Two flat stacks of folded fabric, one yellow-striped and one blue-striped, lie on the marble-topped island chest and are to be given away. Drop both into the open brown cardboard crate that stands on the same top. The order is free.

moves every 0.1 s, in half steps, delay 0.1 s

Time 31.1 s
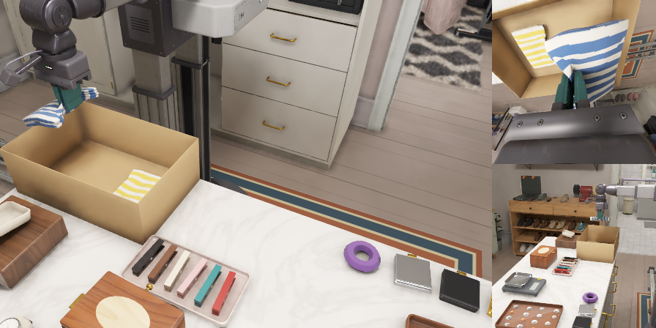C541 R413622432500600500409500542007e424573454

R500536500e502536502
R500548500e502542502
R500558500e502546502
R500558500e502546502
R500560500e502546502
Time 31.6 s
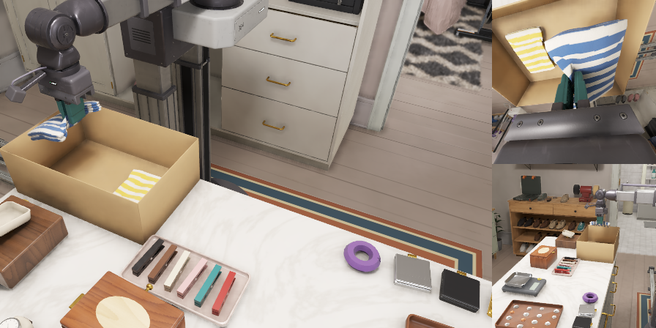C541 R413631432500600500409500542007e424583454

R500558500e502546502
R500560500e502546502
R500560500e502546502
R500560500e502546502
R500558500e502546502
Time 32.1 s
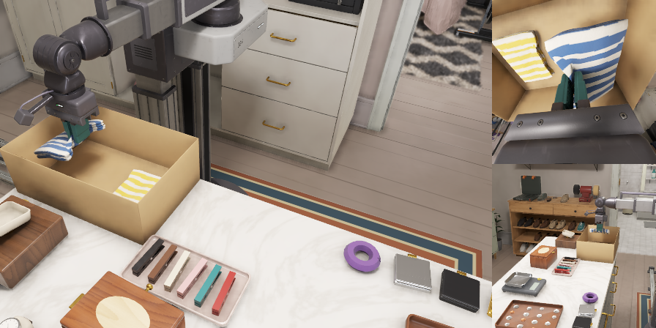C541 R413644432500600500409500542007e424595454

R500558500e502546502
R500558500e502546502
R500556500e502546502
R500548500e502546502
R500532500e502534502
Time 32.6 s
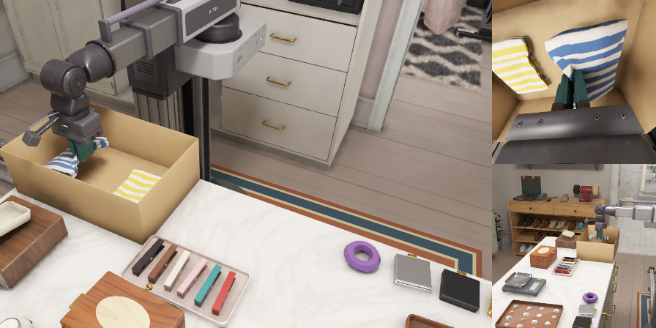C541 R413656432500600500409500542007e424608454

R500514500e502514502
hold
hold
R500500500500500500540
R500500500500500500540
